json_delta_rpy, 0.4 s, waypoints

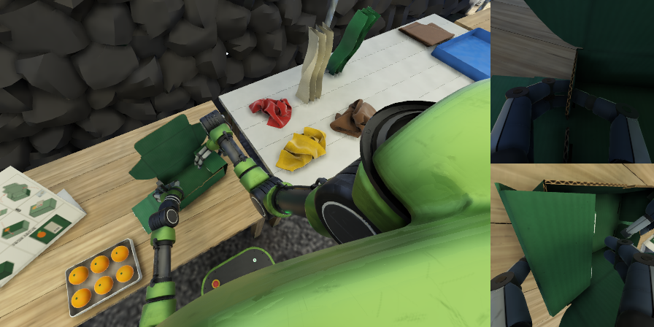R 581 -107 870, -8 52 -85, -23 82 53, 100, tips 0 -61 145, 12 56 146, -12 56 146. L 571 112 840, 78 24 -58, 27 -96 -2, 0, tips 0 5 127, 12 -8 131, -12 -8 130. Base. Head -29 60. Camera 91 -33 1669, 43 -24 -87, -48 -88 0

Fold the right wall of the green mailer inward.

{"right": {"position": {"x": 0.0, "y": 0.3, "z": 0.3}, "rotation": {"roll": 1.1, "pitch": 0.5, "yaw": 0.1}, "grip": 0.75, "thumb": {"thumb_x": 0.0, "thumb_y": 4.9, "thumb_z": -0.3}, "index": {"index_x": 0.0, "index_y": 0.1, "index_z": -0.1}, "middle": {"middle_x": 0.0, "middle_y": -0.2, "middle_z": -0.3}}, "left": {"position": {"x": -1.0, "y": -0.1, "z": -3.6}, "rotation": {"roll": -0.1, "pitch": 0.4, "yaw": -0.1}, "thumb": {"thumb_x": 0.0, "thumb_y": -15.2, "thumb_z": -10.7}, "index": {"index_x": 0.0, "index_y": 12.9, "index_z": -7.5}, "middle": {"middle_x": 0.0, "middle_y": 18.0, "middle_z": -15.0}}}
